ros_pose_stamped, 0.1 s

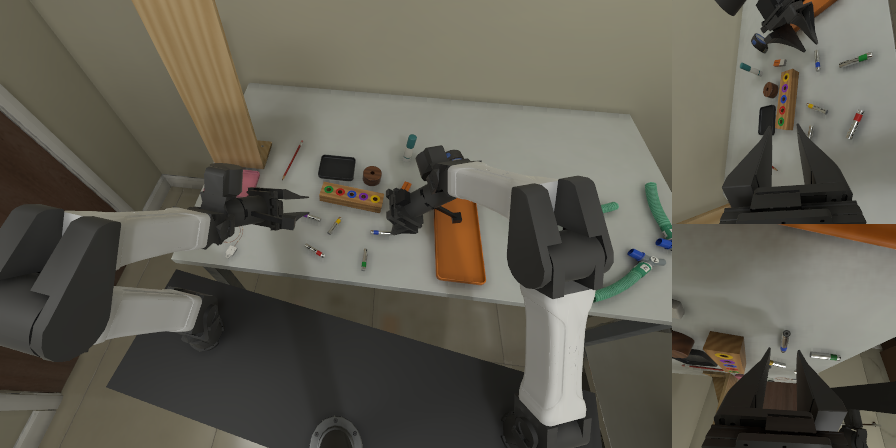R 443 -21 41, -13 60 -79, -98 -22 0, 34. L 364 194 164, 68 -45 -57, -71 -22 -67, 32. Camera 19 19 730, 49 14 -86, 28 -96 0
right_pose: {position: {x: 0.4433, y: -0.0206, z: 0.0406}, orientation: {x: -0.738, y: 0.592, z: 0.253, w: 0.204}}
right_gripper: {position: 0.0340}
left_pose: {position: {x: 0.3643, y: 0.1943, z: 0.1643}, orientation: {x: -0.636, y: 0.618, z: -0.454, w: 0.086}}
left_gripper: {position: 0.0324}

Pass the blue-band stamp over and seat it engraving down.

right_pose: {position: {x: 0.4420, y: -0.0136, z: 0.0272}, orientation: {x: -0.737, y: 0.592, z: 0.254, w: 0.205}}
left_pose: {position: {x: 0.3756, y: 0.1779, z: 0.1598}, orientation: {x: -0.603, y: 0.648, z: -0.451, w: 0.109}}
